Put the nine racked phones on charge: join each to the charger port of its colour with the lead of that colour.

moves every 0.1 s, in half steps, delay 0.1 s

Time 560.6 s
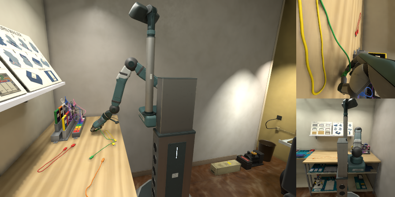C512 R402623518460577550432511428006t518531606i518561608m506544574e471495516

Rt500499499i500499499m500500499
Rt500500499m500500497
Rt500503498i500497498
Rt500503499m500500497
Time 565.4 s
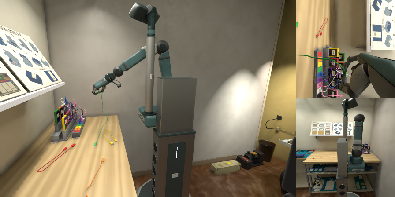C512 R406544523458576549425500434003t517533607i525558608m507545564e529464520

R507398533500506500500
R506400536500508500500
R504404543500510500500
R503414554500512500500
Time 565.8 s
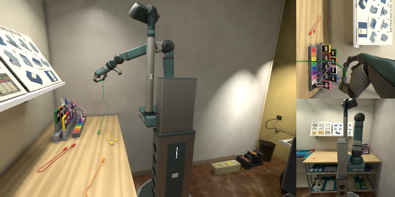C512 R408522530460576551421500438003t517533607i525558608m507545564e536463520

R502434571500516500500
R500452585500518500500
R501470595500520500500
R505480600501520502500
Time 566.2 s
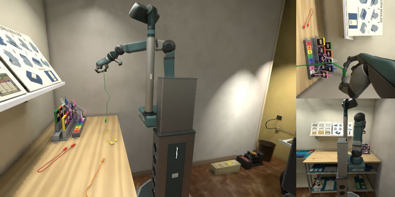C512 R408509546467577555414500448003t517533607i525558608m507545564e536463520

R507486593503518500500t504512494i496487492m500500499
R508490579502516499500
R508494560500512500500
R507494543501510502500
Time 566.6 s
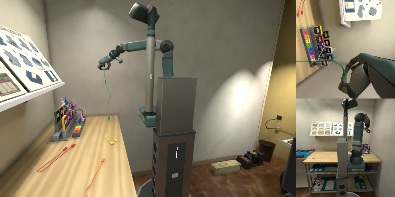C512 R409506562474577559409500459004t519533607i518559608m507545563e533463521

R505496525
Rt499512493
hold
R501500502
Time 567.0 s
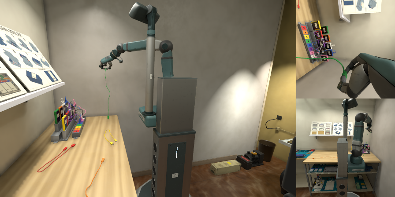C512 R410505568476576560407500462004t520532607i518559608m507545563e533463522

hold
hold
hold
hold
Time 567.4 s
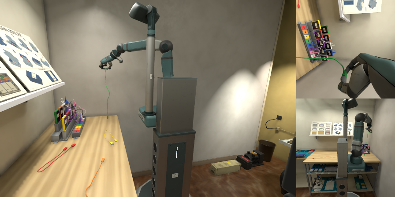C512 R410505568476576560407500462004t519532607i518559608m507545563e533463522

Rt498512494i503486491
hold
hold
hold
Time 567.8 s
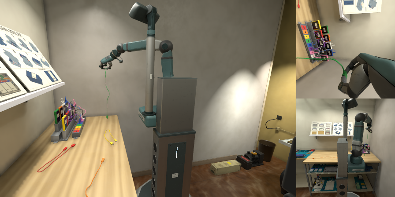C512 R410505568476576560407500462004t517532607i518559608m507545563e533463522

hold
hold
hold
hold
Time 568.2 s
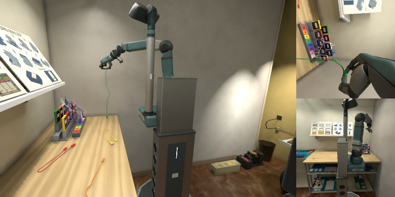C512 R410505568476576560407500462004t516532607i518559608m507545563e533463522

Rt499512494i503485490
B495500500
B486500500
B475500499
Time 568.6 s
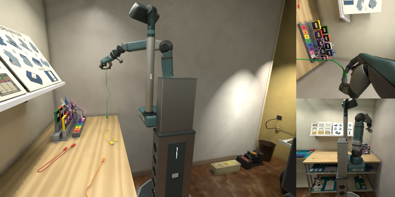C512 R410506568476576560407500462004t515533607i520559609m507545563e533463521

B465500499
B457500499
B450500498
B443500498
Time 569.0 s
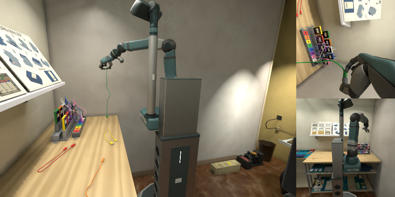C512 R414506554476576560407500463004t514533607i520558609m507545563e536463508

B438500498
B434500498
B432500498
B431500498
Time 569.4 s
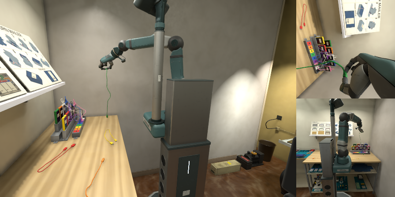C512 R421505529476576560407500463004t514533607i520558609m507545563e543463482

B433500498
B436500498
B440500498
B445500498
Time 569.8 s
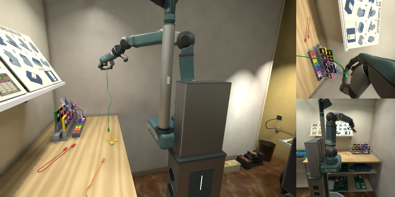C512 R430505499476576560407500464004t514533607i520558609m507545563e553463448

B452500498
B461500499
B470500499
B479500499
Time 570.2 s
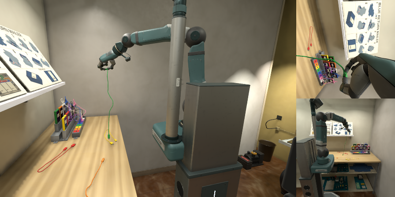C512 R435505480477576561407500464004t514533607i520558609m507545563e557463431

B489500500
B497500506
B501500522
B501500540
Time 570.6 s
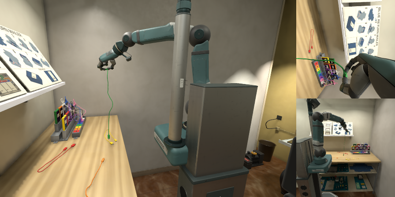C512 R436505475476576560407500463004t514533607i520558609m507545563e557463428

R499500496t501511495i501486490 B500500552
R499500496 B500500552
B500500543
B500500525
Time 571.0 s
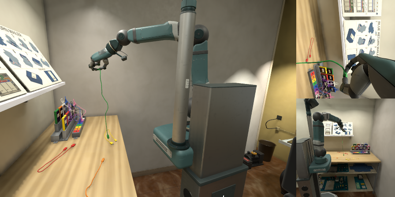C512 R428506455467576556413500450004t513533607i520559608m507545563e555463427

R501498502
hold
R501500502
hold
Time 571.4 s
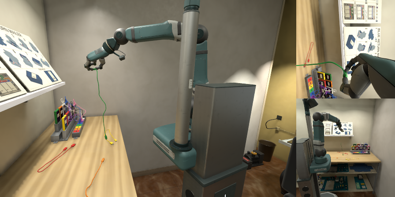C512 R427505452466576555415500448004t513533607i520559608m507545563e555463427

hold
hold
R492500518500504500500
R483500535501506502500
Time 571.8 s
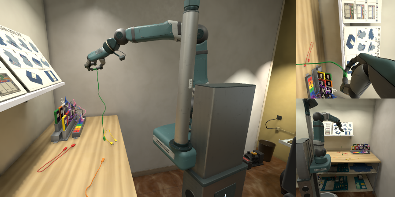C512 R427505452466576555415500448004t513533607i520558608m507545563e555463427

R476500551501510502500
R474500563499512503500
R472500576499514503500
R471500589502514503500
